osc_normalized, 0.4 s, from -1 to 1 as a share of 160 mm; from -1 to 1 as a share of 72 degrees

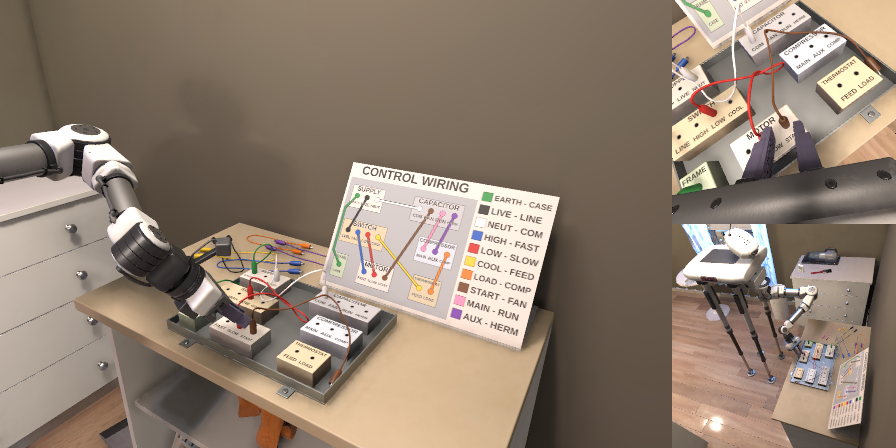R 597 -313 81, 58 -27 -76, -42 -91 0, 23. Base. Camera 90 -835 560, 78 49 -39, 53 -85 1

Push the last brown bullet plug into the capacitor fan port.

[0.030, -0.170, 0.518, 0.035, 0.085, 0.072, 0.65, 0.000, 0.000, 0.000]
